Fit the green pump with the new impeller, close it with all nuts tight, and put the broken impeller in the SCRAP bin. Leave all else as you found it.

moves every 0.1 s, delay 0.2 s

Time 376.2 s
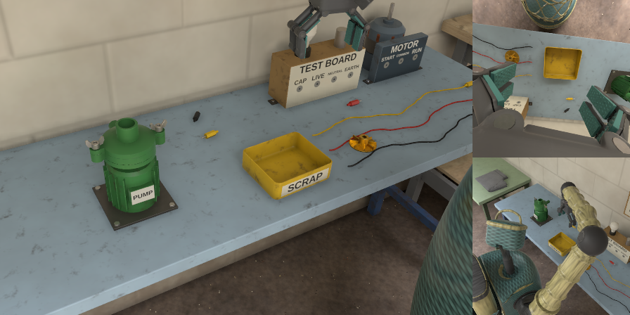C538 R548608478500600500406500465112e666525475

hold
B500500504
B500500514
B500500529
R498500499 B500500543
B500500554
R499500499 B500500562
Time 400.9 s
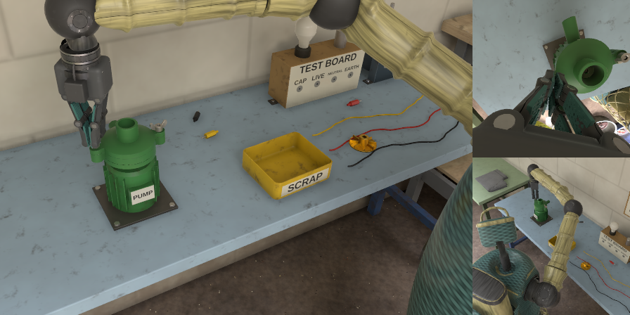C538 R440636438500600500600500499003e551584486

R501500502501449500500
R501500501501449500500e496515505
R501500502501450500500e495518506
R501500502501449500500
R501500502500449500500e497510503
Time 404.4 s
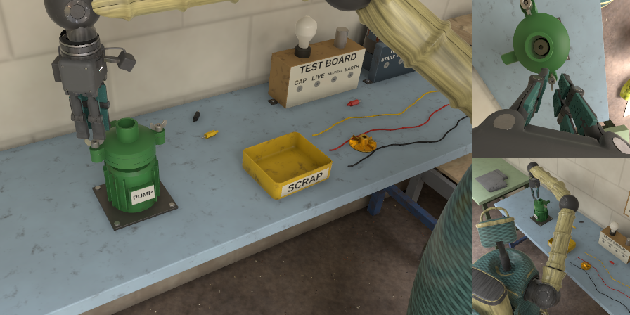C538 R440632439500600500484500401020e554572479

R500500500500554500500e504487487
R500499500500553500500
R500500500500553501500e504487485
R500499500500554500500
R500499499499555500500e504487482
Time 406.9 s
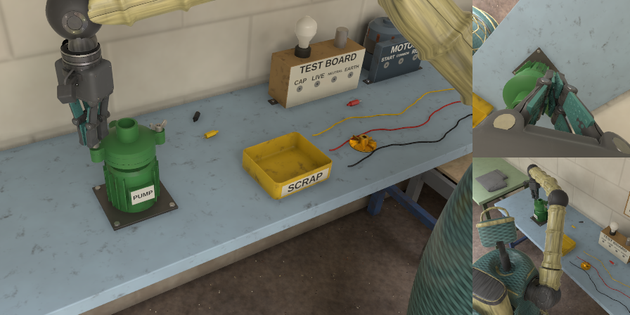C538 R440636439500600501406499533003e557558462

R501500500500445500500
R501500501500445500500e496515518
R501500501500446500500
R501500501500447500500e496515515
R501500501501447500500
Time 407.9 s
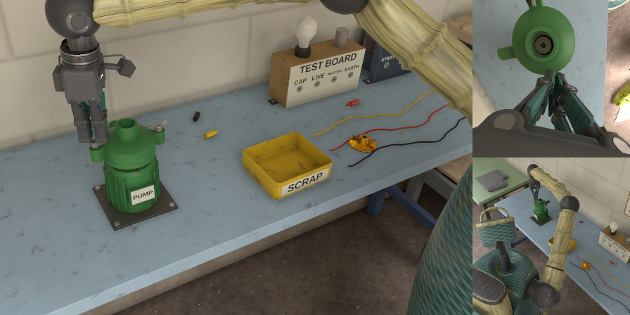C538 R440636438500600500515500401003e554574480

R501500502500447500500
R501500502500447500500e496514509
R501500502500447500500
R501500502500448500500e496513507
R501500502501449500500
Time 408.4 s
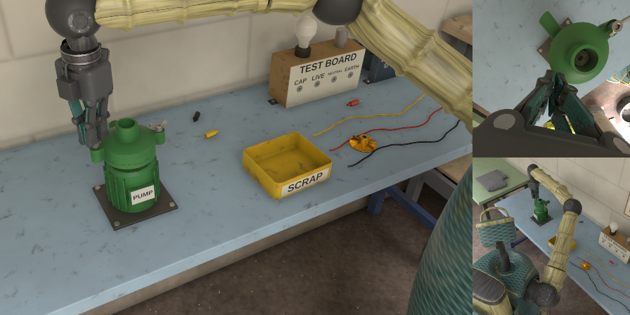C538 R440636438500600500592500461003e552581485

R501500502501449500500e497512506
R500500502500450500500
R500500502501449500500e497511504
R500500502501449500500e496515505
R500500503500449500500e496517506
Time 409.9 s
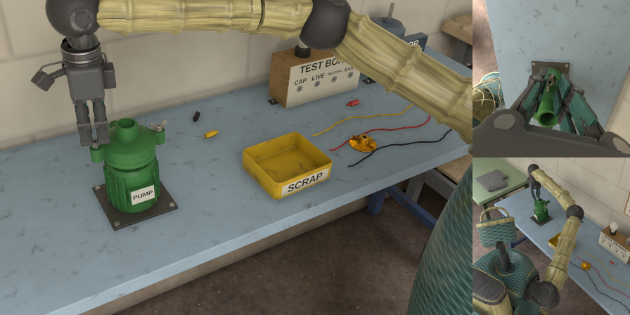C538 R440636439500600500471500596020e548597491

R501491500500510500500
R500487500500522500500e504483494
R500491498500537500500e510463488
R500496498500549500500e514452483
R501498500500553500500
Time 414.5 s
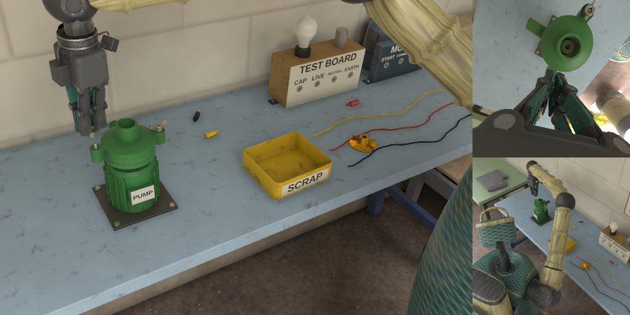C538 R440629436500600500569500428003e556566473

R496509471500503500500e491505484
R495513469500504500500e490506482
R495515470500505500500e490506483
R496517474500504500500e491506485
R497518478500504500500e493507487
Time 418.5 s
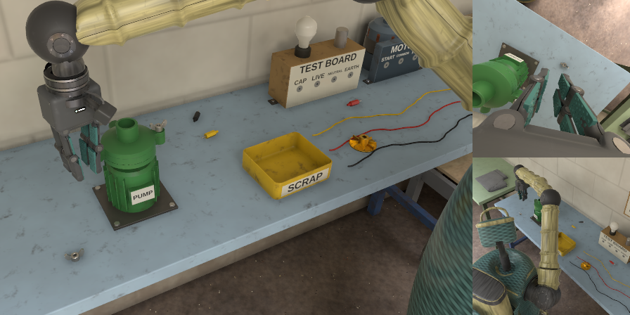C538 R442633416499600500422499438020e555558452

R517489525500536499500
R518492529500538500500
R521494532500541500500e524477501
R523495535500543500500e525478501
R524498537500543500500
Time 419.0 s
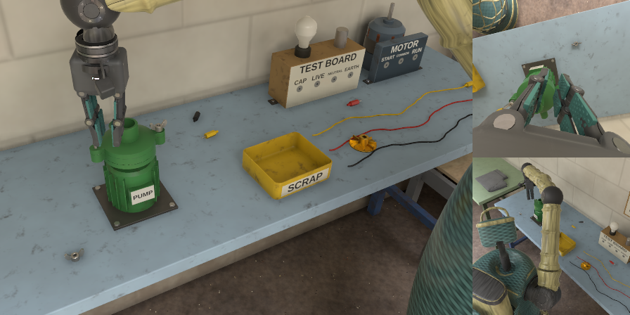C538 R451627430500600500400500504020e567545452

R523501535500540499500
R521503532500534499500
R517507528500528500500e513490499
R514511522500522500500
R509514515500516500500
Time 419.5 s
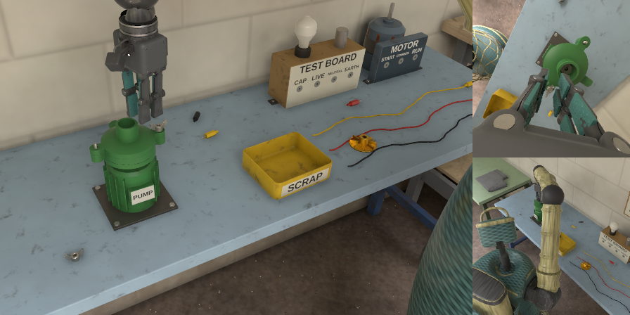C538 R464627449500600500429500570020e579534451

R505517508501511499500
R502517503501507499500
R501515501500503500500
R500509500
R500504500
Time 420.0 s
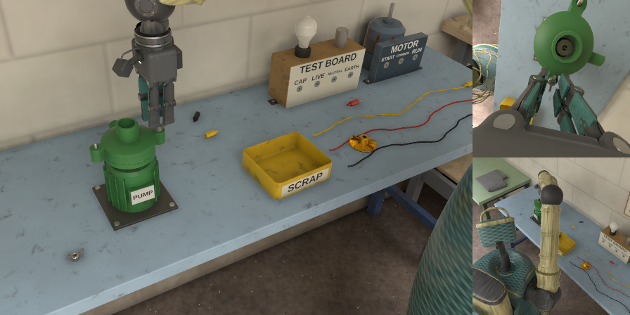C538 R468635455500600500448500585020e581533449

hold
hold
hold
R500499500500500500480
hold
hold
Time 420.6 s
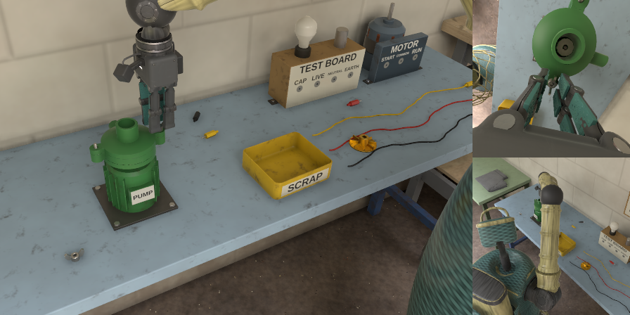C538 R468637455500600500448500585020e580534450

hold
hold
hold
R501499499500487500500e501501512
R501499499500464500500
R501499499500449499500e502509540
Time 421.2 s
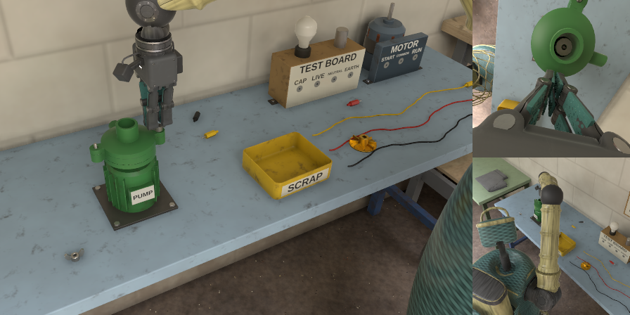C538 R468637455500600500448500585003e580534450

R501499499500444499500
R501499499500443500500e500514543
R501499499500443500500
R501499500500443500500e498518539
R501499500500443500500
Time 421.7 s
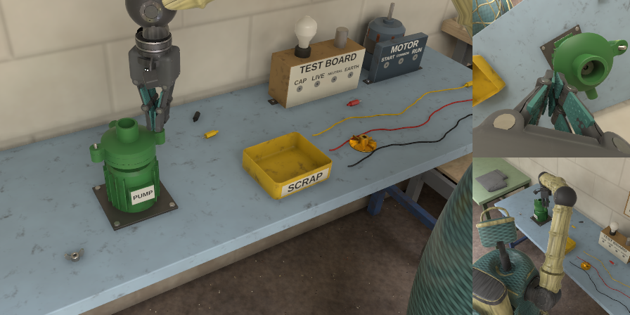C538 R468637455500600500401500514003e581538469

R500499500500443500500e497521535
R500499500500443500500
R500499500500444500500e497522530
R500499500500444500500
R500499500500443500500e496524527
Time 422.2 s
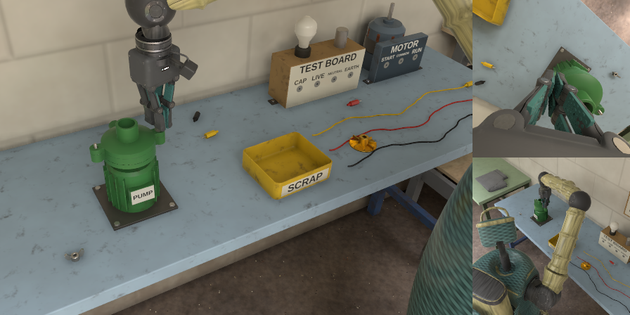C538 R468637455500600500442500419003e580548487

R500499500500444500500
R500499500500445500500e496523522
R500499500500445500500
R500499500500446500500e496523518
R500499500500447500500
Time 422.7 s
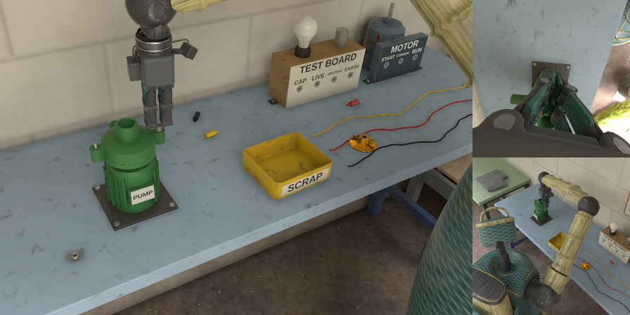C538 R468637455500600501543501410003e578561501

R500499500500446500500e495521514
R501499500500446500500
R501499500500446500500e495520512
R501499500500446500500
R501499500501447500500e494519509
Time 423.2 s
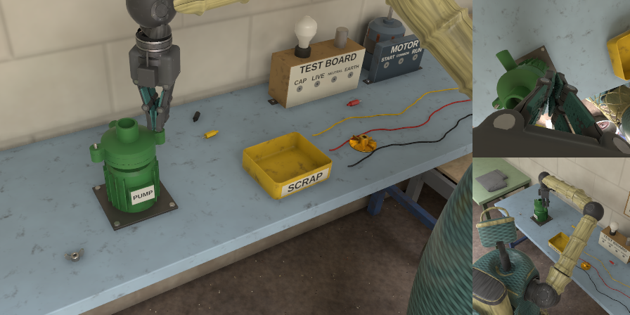C538 R468637455500600500599500490003e576572509

R501499500501447500500
R501499501501448500500e495517507
R501499501501448500500
R501499501501448500500e496516505
R501499501501449500500
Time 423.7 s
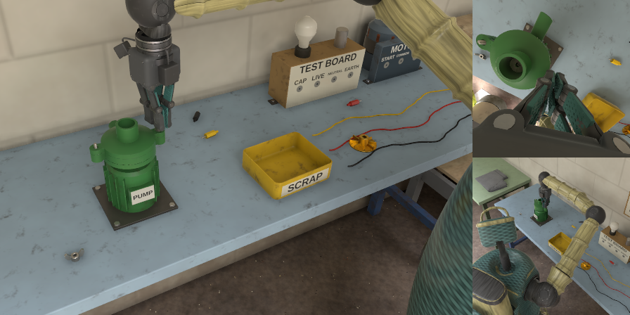C538 R468637455500600500562500579003e573583514

R501499501500449500500e497514505
R501499501500461500500
R501499501500481500500
R501499502501495500514
hold
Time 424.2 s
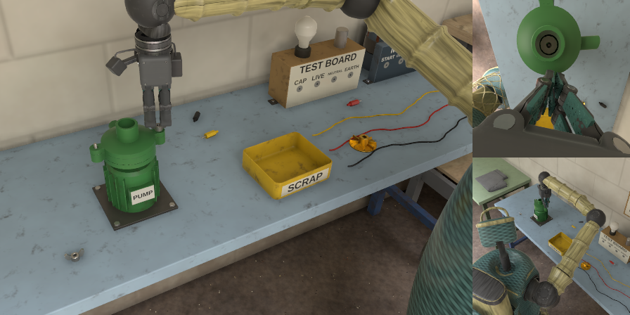C538 R468637454500600500476500597003e571590517

hold
hold
R500497498500505500500e500500500
R501489499500513500500e501495498
R501488500500526500500e503489496
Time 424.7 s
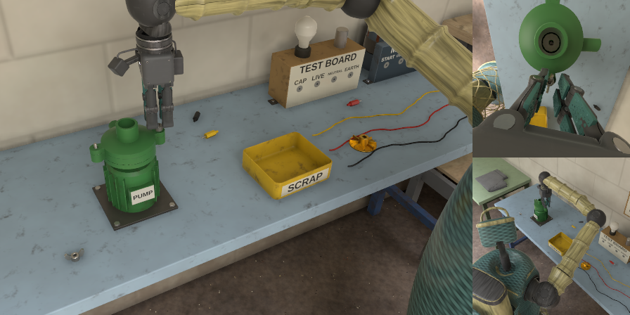C538 R468637455500600500472500596020e571590517

R500493499500540500500e504485495
R500498499500549500500e505484495
R500500499500551500500
R500500499499552501500e505484494
R500499499500552501500
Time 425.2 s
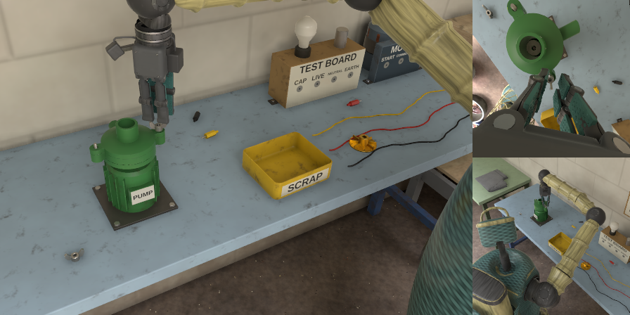C538 R468633455500600500529500596020e573584515

R500499500500552500500e505483493
R500499499499552500500
R500500500499553500500e505483492
R500499500500554500500
R500499499500554500500e505481488
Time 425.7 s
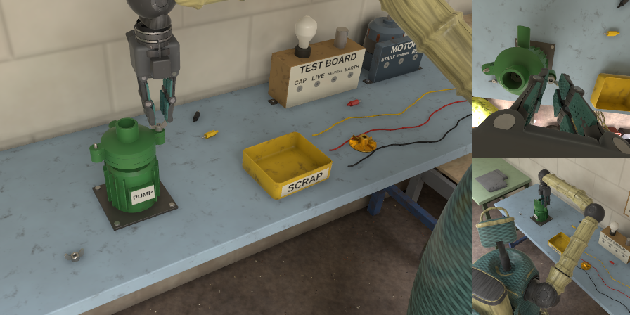C538 R468633455500600500596500529020e575575511

R501499499500554500500
R500500500500554500500e505480486
R500499500500554500500
R500500499500554500500e505480484
R500499499500555500500
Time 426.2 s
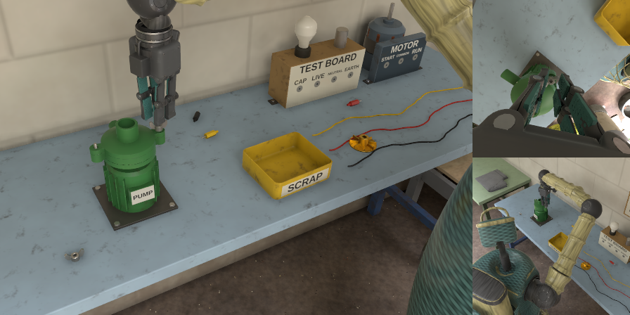C538 R468633455500600500574500432020e578564504

R500500500500555500500e505478479
R500499499500556500500
R500499499500557500500e505479476
R500499499500557500500
R500500500500556500500e505479472
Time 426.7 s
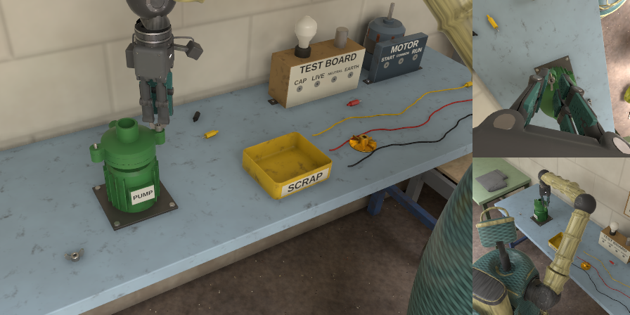C538 R468633455500600500478500402020e580552492

R500500499500556501500
R500500499500557500500e504481467
R500499500500557500500
R500500500500556500500e502484464
R501499499500556500500
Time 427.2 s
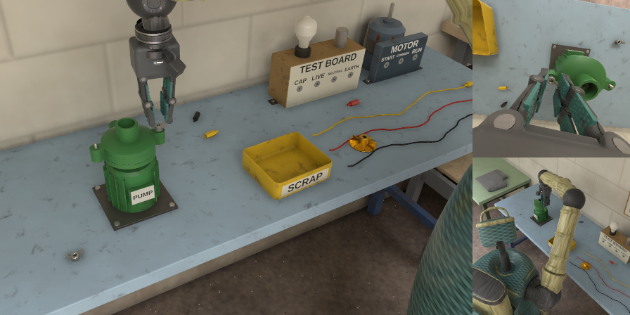C538 R468633455500600500403500474020e582541476

R500500499500556500500e500488460
R500500499500557500500
R500500500500557500500e498493458
R500503500500546500500
R500510500500526500500
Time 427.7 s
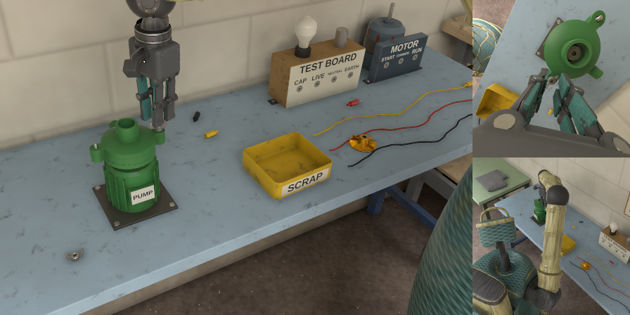C538 R468633455500600500432500573020e581533454

R500512500500511500500
R500506500
hold
hold
R500500500
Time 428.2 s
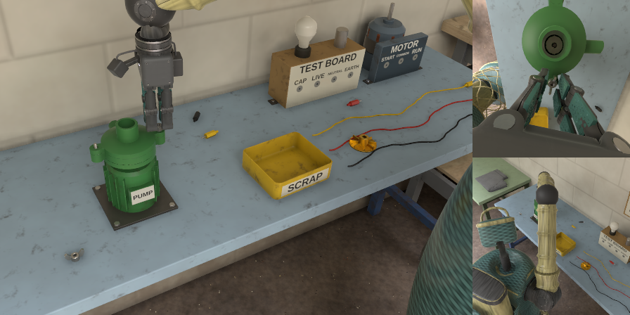C538 R468637455500600500472500596020e579533444

R500501500500500500480
hold
R500501500500486500500
R500500498500462500500e503503530
R500500498500446500500
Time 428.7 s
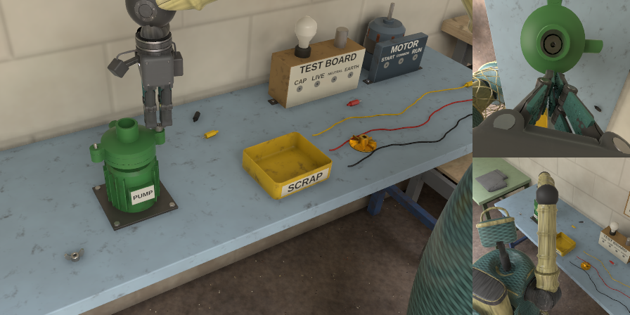C538 R468637455500600500470500595003e579533444

R500500499500441500500e502509546
R500499499500441500500
R500499499500441499500e500515545
R500499499500440499500
R500499499500440500500e499519541
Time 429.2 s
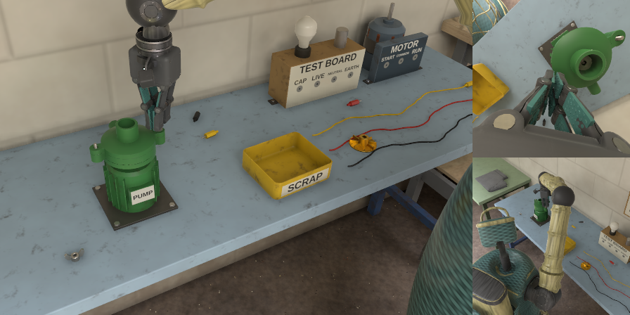C538 R468637455500600501403500525003e581536464

R501499499500441500500
R501499499500441500500e498521536
R501499499500441500500
R501499499499443500500e497523531
R501499500500444500500
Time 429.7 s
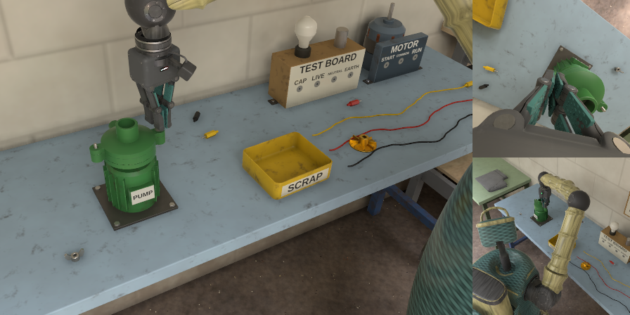C538 R468637455500600501436501423003e581547485

R501499500500444500500e496524526
R501499500500444500500
R501499500500444500500e495524523
R501499500500444499500
R501499501500445499500e494523518
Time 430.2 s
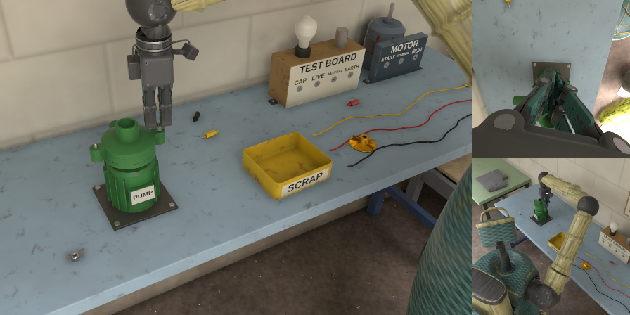C538 R468637455500600501537501407003e579559499

R501499501500446499500
R501499501500447500500e495521513
R501499501501447500500
R501499501501446500500e494520511
R501499501501446500500
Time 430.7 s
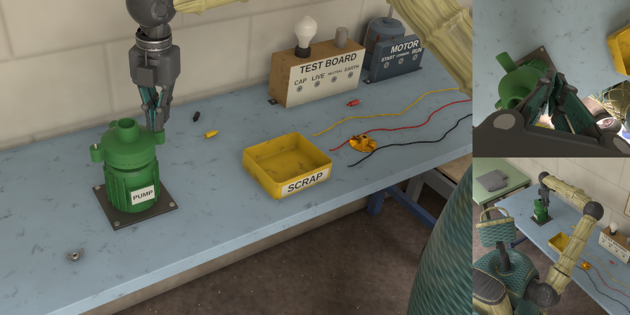C538 R468637455500600500599500484003e576571508

R501499501501447500500e495519509
R501499501501447500500
R501499501501447500500e495517506
R501499501501448500500
R501499501501448500500e497515506
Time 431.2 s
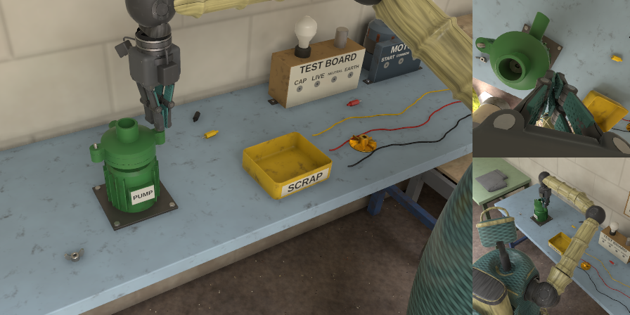C538 R468637455500600499565500576003e574581514

R501499501501448501500
R501499501500450501500e497515506
R501499501500467501500
R501499501500487501514
hold
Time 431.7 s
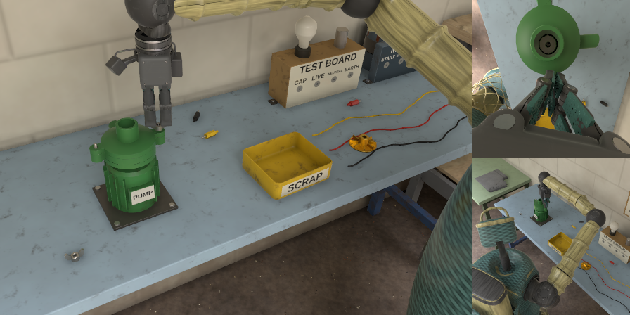C538 R468637455500600500477500597003e571590516

hold
R500500500
hold
R500495499500507500500
R500488500500516500500
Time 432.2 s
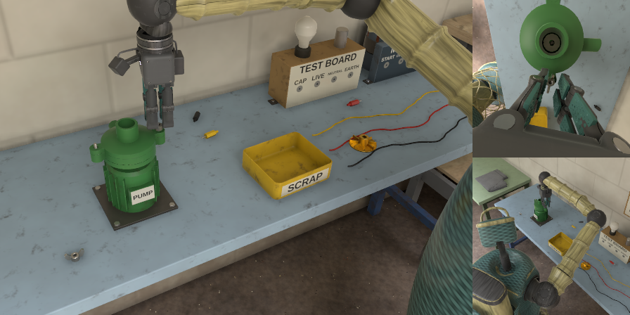C538 R468636455500600500472500596020e571591517

R500488499500530500500e502488495
R500495499500544500500e503487495
R500500500500550500500e504485495
R500500499500551500500
R500499499500552500500e505484494
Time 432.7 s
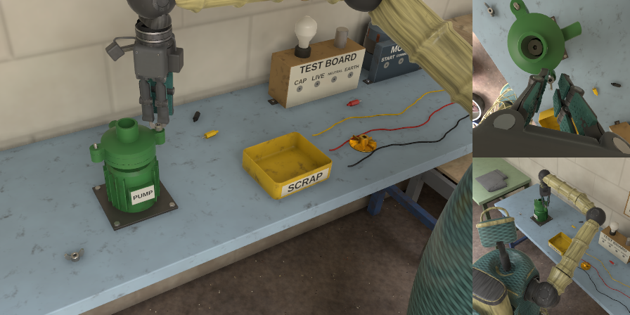C538 R468633455500600500525500597020e572586515

R500499499499552500500
R500500500499552500500e505484493
R500499499500553500500
R500499499500553500500e505481490
R500499500500554500500
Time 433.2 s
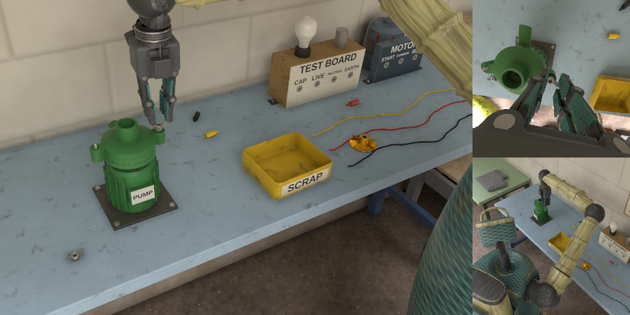C538 R468633455500600500595500532020e575576511

R501500500500554500500e506481489
R501499499500554500500
R500499499500554500500e505480486
R500499500500554500500
R500500500500554500500e505480483
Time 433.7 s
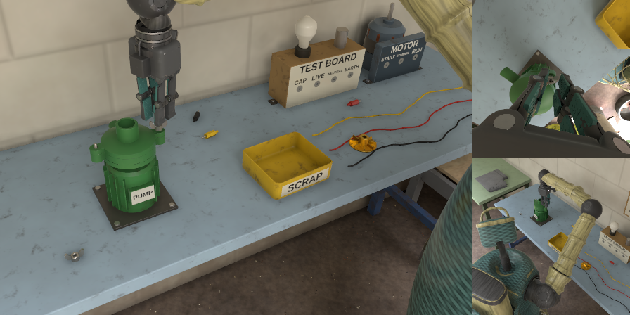C538 R468633455500600500576500435020e578565505

R500499499500555501500
R500499499500556501500e505478479
R500499499500557500500
R500500500499557500500e504479474
R500500499499556500500
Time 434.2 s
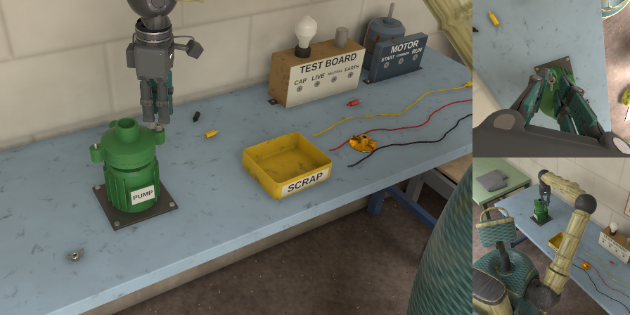C538 R468633455500600500482500402020e580553495

R500499499500556500500e503480471
R500499499500557500500
R500500499500557500500e502481466
R500500500500556500500
R500500500500556500500e501485463
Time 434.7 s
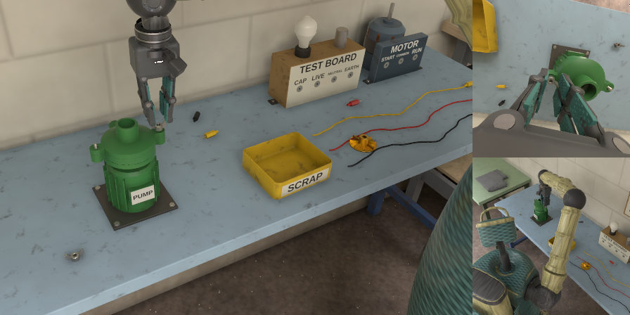C538 R468633455500600500405500470020e582542478

R500500499500557500500
R500499499500557500500e500489459
R500499499500556500500
R501500500500555500500
R500506500500541500500e496497470
